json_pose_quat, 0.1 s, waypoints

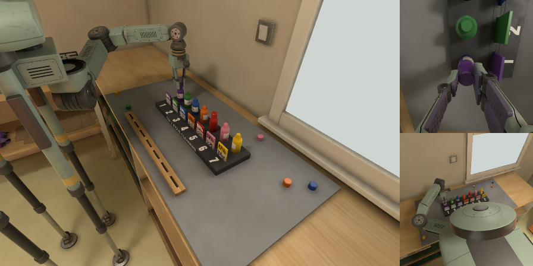R 688 74 135, 0 0 -100, -100 0 0, 24. Base. Camera 242 -784 606, 43 64 -64, 84 -54 2
{"arm": {"position": [0.688, 0.074, 0.135], "rotation": [0.001, 0.706, -0.708, -0.001], "gripper": 0.024}, "base": [0.000, 0.000, 0.000]}

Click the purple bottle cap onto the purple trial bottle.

{"arm": {"position": [0.688, 0.074, 0.122], "rotation": [-0.001, 0.706, -0.708, 0.000], "gripper": 0.015}, "base": [0.001, 0.000, 0.000]}
